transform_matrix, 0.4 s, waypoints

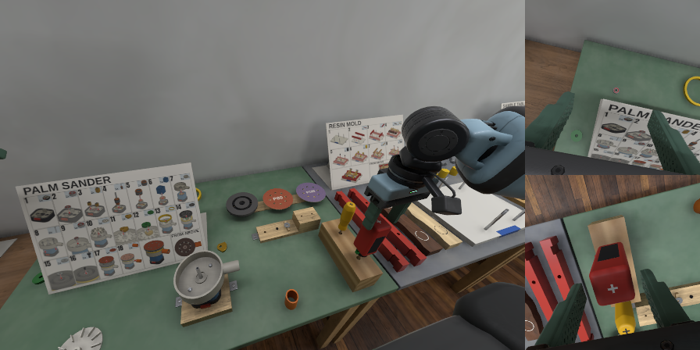R 360 -357 235, 0 0 -100, 1 100 0, 58. L 653 464 369, 56 0 -83, 0 -100 0, 78. Base. Head -16 36. Camera 169 -24 565, 77 -22 -59, -28 -96 0
right matrix: -1.000 0.011 0.003 0.360 0.011 1.000 -0.004 -0.357 -0.003 -0.004 -1.000 0.235; gripper: 0.058
left matrix: 0.827 0.001 0.562 0.653 -0.001 -1.000 0.003 0.464 0.562 -0.003 -0.827 0.369; gripper: 0.078
base: 0.000 0.000 0.000
head: -0.280 0.637

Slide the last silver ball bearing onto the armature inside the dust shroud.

right matrix: -1.000 0.010 0.000 0.304 0.010 1.000 -0.006 -0.303 0.000 -0.006 -1.000 0.302
